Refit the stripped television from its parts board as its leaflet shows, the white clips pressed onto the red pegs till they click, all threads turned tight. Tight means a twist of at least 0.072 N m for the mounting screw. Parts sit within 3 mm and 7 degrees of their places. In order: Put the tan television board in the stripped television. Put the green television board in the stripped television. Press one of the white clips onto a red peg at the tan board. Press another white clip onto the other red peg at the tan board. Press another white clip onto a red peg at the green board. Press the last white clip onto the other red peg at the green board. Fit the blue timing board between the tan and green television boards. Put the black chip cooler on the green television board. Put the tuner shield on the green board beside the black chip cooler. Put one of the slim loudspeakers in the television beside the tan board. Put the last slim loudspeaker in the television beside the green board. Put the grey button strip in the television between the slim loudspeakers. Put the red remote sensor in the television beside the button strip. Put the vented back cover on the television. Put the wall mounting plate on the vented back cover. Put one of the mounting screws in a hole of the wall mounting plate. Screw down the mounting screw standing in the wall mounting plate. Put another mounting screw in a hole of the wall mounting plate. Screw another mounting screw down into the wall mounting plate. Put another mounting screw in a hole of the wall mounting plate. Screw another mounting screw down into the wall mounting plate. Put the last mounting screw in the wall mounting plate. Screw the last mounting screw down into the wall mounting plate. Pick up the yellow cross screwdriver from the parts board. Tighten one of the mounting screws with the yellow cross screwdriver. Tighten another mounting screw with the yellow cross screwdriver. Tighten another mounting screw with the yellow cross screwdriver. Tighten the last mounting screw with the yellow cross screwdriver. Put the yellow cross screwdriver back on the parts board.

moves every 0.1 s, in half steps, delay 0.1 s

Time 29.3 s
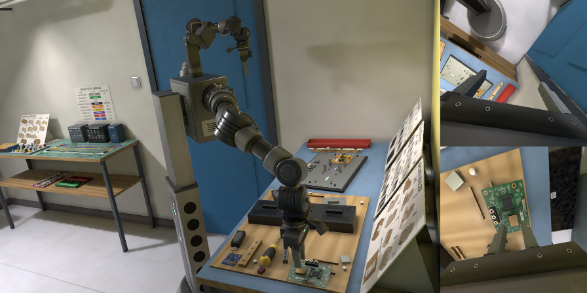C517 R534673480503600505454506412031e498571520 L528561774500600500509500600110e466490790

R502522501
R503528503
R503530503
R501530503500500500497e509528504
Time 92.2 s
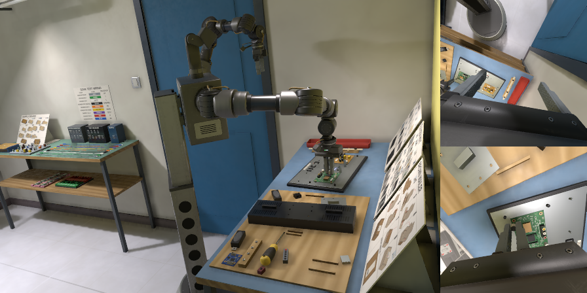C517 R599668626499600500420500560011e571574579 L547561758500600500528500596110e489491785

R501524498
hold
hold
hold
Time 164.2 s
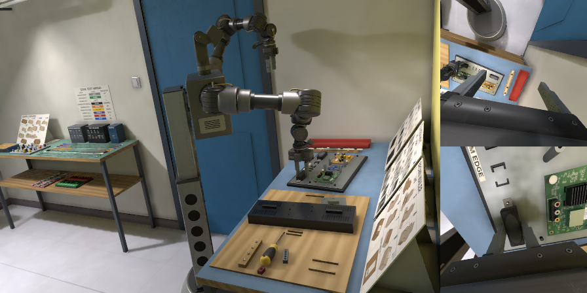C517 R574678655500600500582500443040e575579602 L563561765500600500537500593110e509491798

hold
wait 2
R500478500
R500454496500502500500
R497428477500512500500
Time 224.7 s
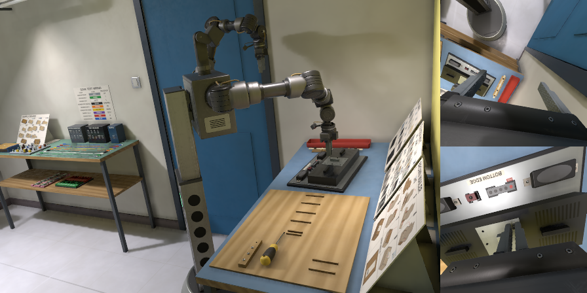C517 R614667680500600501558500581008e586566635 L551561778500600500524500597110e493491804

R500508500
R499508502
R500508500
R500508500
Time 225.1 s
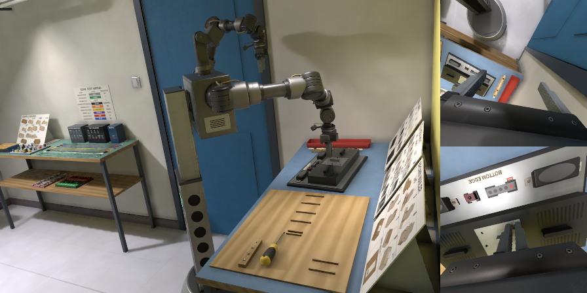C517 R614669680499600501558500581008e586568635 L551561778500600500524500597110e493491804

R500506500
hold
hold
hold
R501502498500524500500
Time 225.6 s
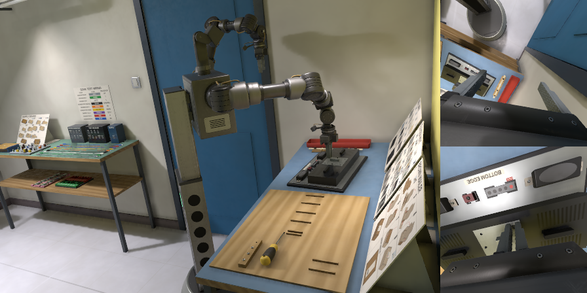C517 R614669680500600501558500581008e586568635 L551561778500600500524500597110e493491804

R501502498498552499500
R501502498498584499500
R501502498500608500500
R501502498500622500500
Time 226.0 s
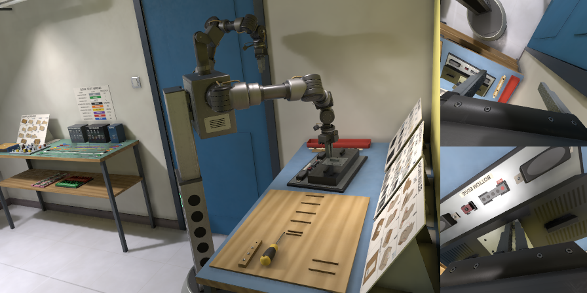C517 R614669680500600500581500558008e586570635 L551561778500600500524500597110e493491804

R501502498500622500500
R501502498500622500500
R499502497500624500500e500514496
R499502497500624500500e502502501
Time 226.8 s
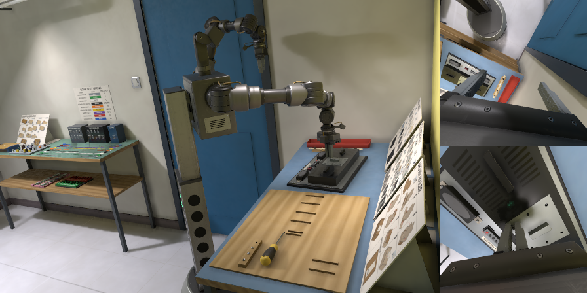C517 R615670680501600500554500416008e586576632 L551561778500600500524500597110e492491803

R498500499500620500500e500502500
R498500499500624500500e502502501
R498500499500624500500e500502500
R498500499500622500500e501500503
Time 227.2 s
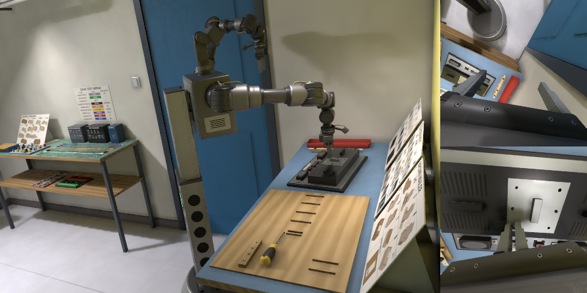C517 R615670680501600500470500405008e586577632 L551561778500600500524500597110e493491804

R497500501500622500500e499498502
R497500501500622500500e498500499
R499500502502622501500e500500500
R499500502502622501500e499500497
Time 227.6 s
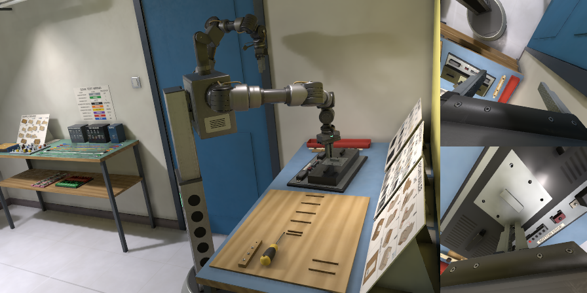C517 R614670680501600499404501472008e586576632 L551561778500600500524500597110e493491804

R499500502502620501500e502502501
R499500502500620500500e498500499
R500500500500622500500e501500503
R500500500502622501500e501502498
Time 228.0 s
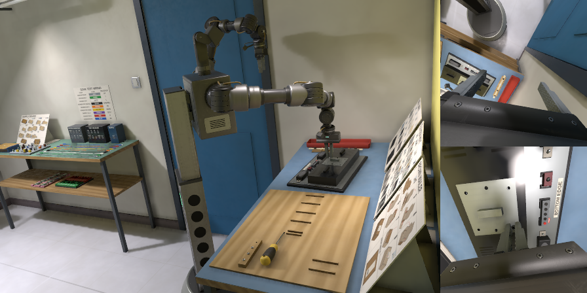C517 R614670680500600500417501555008e586577632 L551561778500600500524500597110e493491804

R500500500502618501500
R502500501502596501500
R502500501500568500510
R502502501500514500507
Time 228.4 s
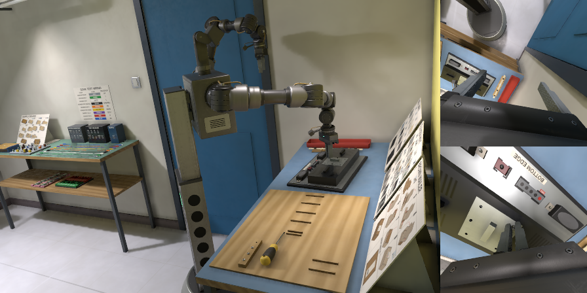C517 R614670680500600500482500598008e586579632 L551561778500600500524500597110e493491804

R500502500500464500500
R500502500500418500500e501476503
R500500500500390500500
R500500500500378500500
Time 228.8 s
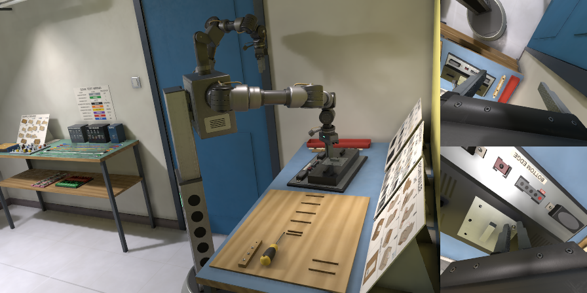C517 R614670680500600500466500594015e586578632 L551561778500600500524500597110e493491804

R498500499500376500500
R500498500500376500500e499468508
R500498500500376500500
R500498500500376500500
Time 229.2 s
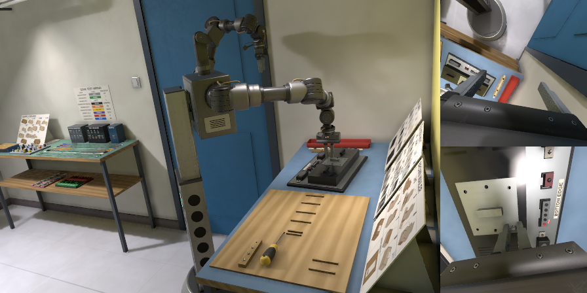C517 R614670680500600500406500534015e586572634 L551561778500600500524500597110e493491804

R500500500500374500500
R498500499500374500500
R500500500502376501500e501492503
R500500500502378501500e503498499
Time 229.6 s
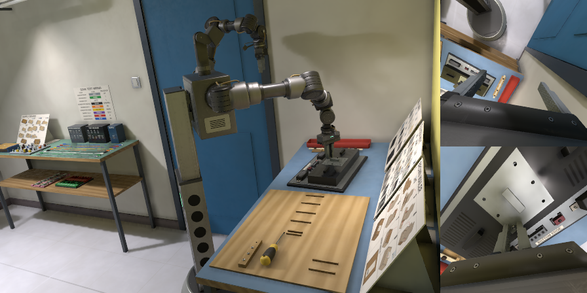C517 R614670680500600500415500447015e586567637 L551561778500600500524500597110e492491803

R501500498500376500500e503504499
R500498500501374498500
R500500500500376500500e502500501
R500498500500376500500e501504498 Le502500501
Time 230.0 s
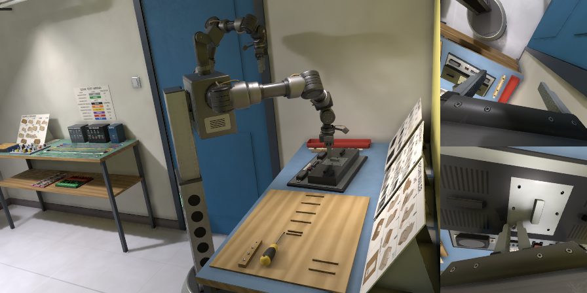C517 R614670680500600500487500401015e586566637 L551561778500600500524500597110e493491804

R498500499500376500500e503502499
R501500498501376498500e503494499
R498504499500374500500e500504500
R500498500500374500500e503500499
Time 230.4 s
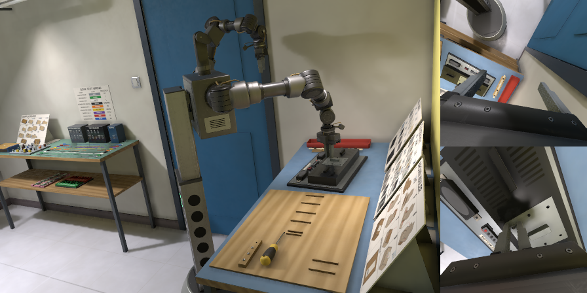C517 R614670680500600500568500427015e586566637 L551561778500600500524500597110e493491804

R500500500500374500500e501504498
R500500500500376500500
R500500500500376500500e501496503
R500500500500374500500e503502499
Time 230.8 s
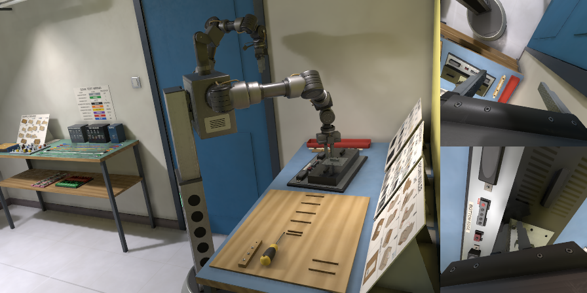C517 R614670680500600500600500508015e586566637 L551561778500600500524500597110e493491804

R501500498500380500485
R500500500500400500500
R500498500500428500500
R498498499500460500500
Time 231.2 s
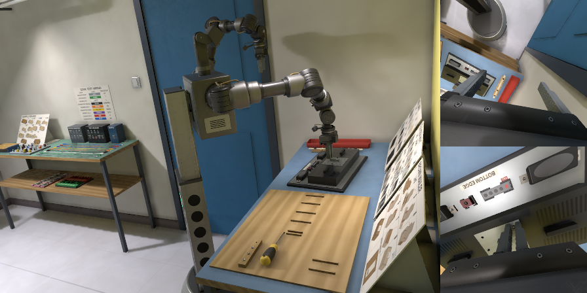C517 R615670680500600500562500579008e586564638 L551561778500600500524500597110e493492804

hold
R498498499499498502500
hold
R498498499500500500500
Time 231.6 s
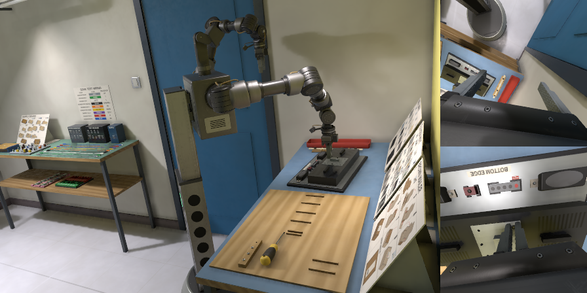C517 R615670680500600500547500588008e586563639 L551561778500600500524500597110e493492804

hold
hold
R498500499500524500500
R498500499500552500500
R500500500500586500500
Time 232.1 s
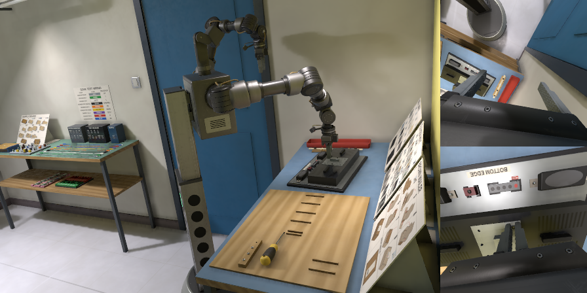C517 R615670680500600500551500586008e586563639 L551561778500600500524500597110e493492804

R500498500500610500500
R500498500500620500500
R500498500500622500500
R500498500500622500500
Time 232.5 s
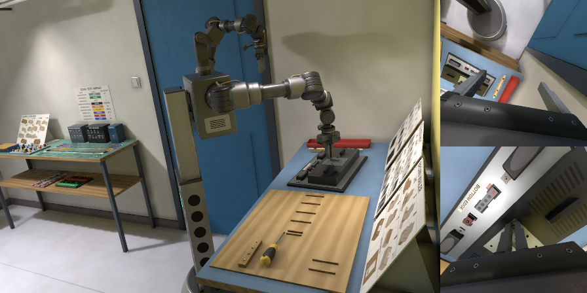C517 R614670680500600500595500531008e586568636 L551561778500600500524500597110e493492804

R500498500501624498500
R500498500501622498500
R500498500500622500500
R500498500500622500500e498516495
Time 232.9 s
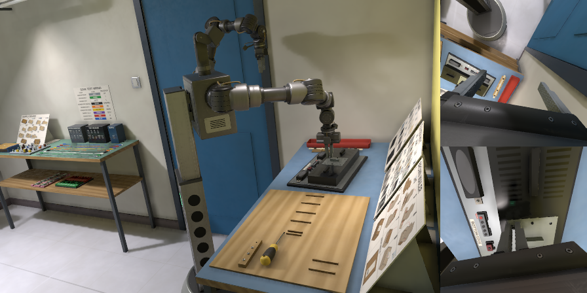C517 R614670680500600500585500447008e586575633 L551561778500600500524500597110e493492804

R500498500500622500500e500502500
R500498500501622498500e500498496
R500498500500622500500e499498497
R500498500500622500500e499500497
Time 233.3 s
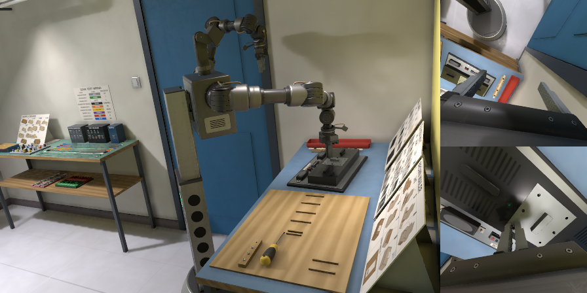C517 R614670680500600500514500401008e586577633 L551561778500600500524500597110e493491804

R500498500500622500500e499500497
R500498500500622500500e502500501
R500498500500622500500e500500500
R500498500500622500500e500500500
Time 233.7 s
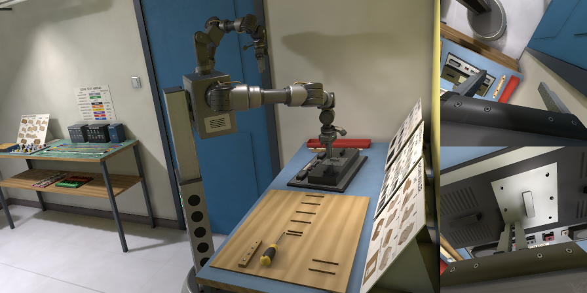C517 R614670680500600500433500426008e586577632 L551561778500600500524500597110e493491804

R500498500500622500500e501496503
R500498500500622500500e500496500
R500498500500622500500e499500497
R500498500499622502500e499502502
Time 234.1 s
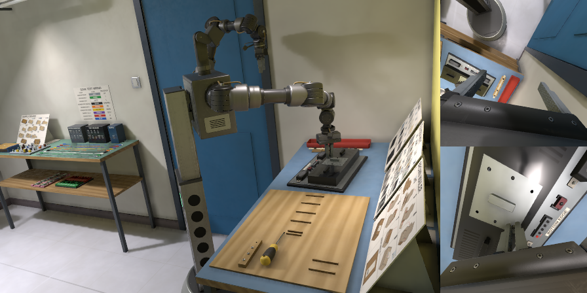C517 R614670680500600500400500493008e586577632 L551561778500600500524500597110e493491804

R500498500500622500500e501500503
R500498500500624500500e500498500
R500498500500618500500
R498498499500600500500
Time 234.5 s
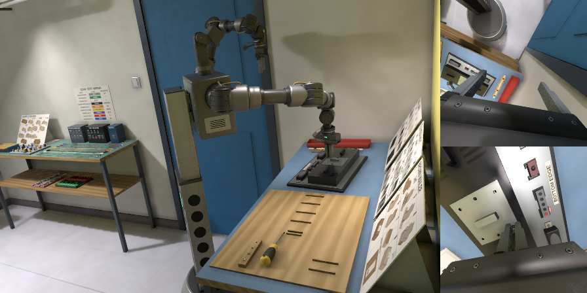C517 R614670680500600500438500579008e586577633 L551561778500600500524500597110e493491804

R498498499500568500510
R498498499500514500507
R498498499500462500500
R500498500500416500500e501476503
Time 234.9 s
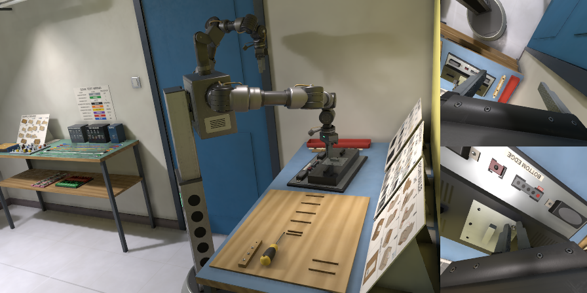C517 R614670680500600500482500598018e586580632 L552561778500600500524500597110e493491804

R500500500502390501500
R500500500500376500500
R500502500500374500500e502470512
R500500500500376500500
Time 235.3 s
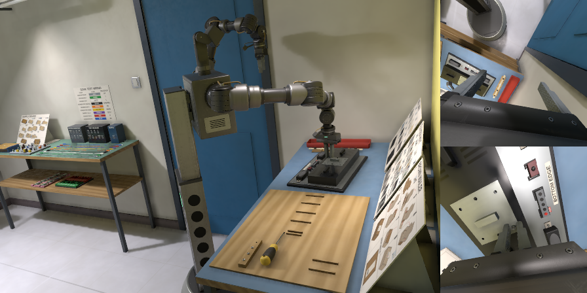C517 R614670680500600500422500563015e586575633 L551561778500600500524500597110e493491804

R498498499500378500500
R497498501500376500500
R500498500500374500500e499466517
R500500500500376500500e499478513
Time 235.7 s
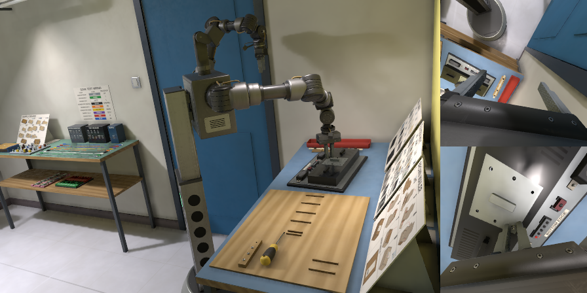C517 R614670680500600500402500479015e586569635 L551561778500600500524500597110e493491804

R500500500500376500500e500494504
R500500500500376500500e500502500
R501498498500376500500e502498501
R501500498500376500500e502498501
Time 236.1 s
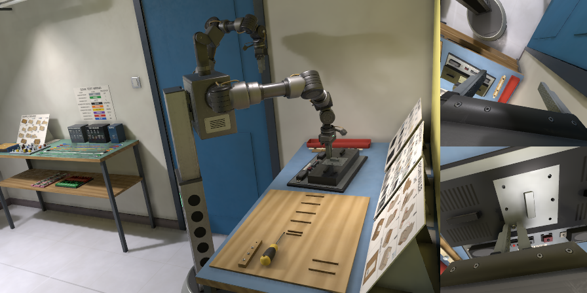C517 R614670680500600500445500416015e586567637 L551561778500600500524500597110e493492804

R500502500500374500500e502500501
R500500500502376501500e500502496 Le500498500
R499498502502376501500e503498499
R500500500501376498500e501498498
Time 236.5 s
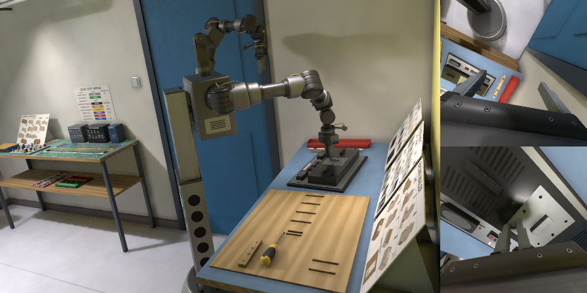C517 R614670680500600500541500409015e586566637 L551561778500600500524500597110e492492803

R500502500501376498500e501502498
R500500500500376500500e503504499
R500498500500376500500e501502498
R498500499500374500500e500498500
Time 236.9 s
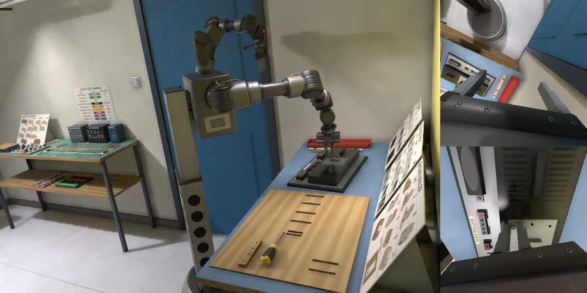C517 R615670680500600500597500474015e586566637 L551561778500600500524500597110e493491804

R501498498500376500500e501492503
R500500500500374500500
R500498500500378500485
R498500499500402500500
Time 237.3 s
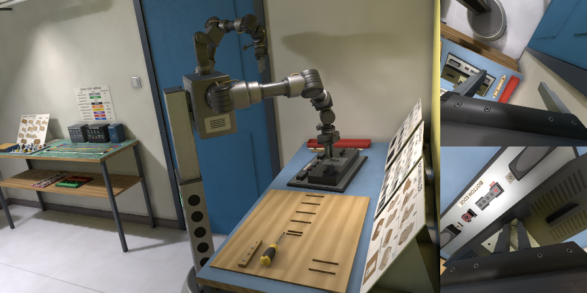C517 R615670680500600500580500560015e586565638 L551561778500600500524500597110e493491804

R500500500500428500500
R498500499500460500500
hold
hold
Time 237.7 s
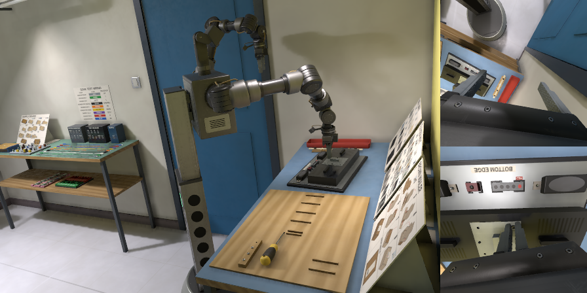C517 R614670680500600500537500593008e586561640 L551561778500600500524500597110e493491804

hold
hold
hold
R500500500499524502500
R500500500499554502500
